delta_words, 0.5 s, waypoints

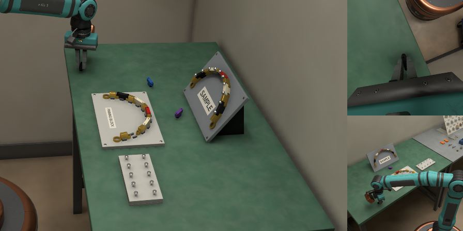R -246 999 1863, 0 100 0, -100 0 4, 10. Camera 1027, 5 54 84, 100 -9 0

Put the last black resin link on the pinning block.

R right 36 up 48 near 68 cw 9 close 10
